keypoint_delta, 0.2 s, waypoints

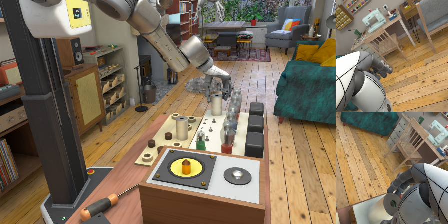R 178 364 945, 0 100 0, 94 0 34, 53, tips 13 16 134, 26 85 135, 7 85 136, -11 44 65. L 187 91 1268, 0 100 0, -100 0 9, 104, tips 9 10 133, 25 -112 135, 7 -113 135, -11 -113 131. Camera 488, -2 40 92, 100 5 0

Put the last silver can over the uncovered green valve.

R500498500496500498504500501t500499500i500501500m500501500r500499506 L500500500
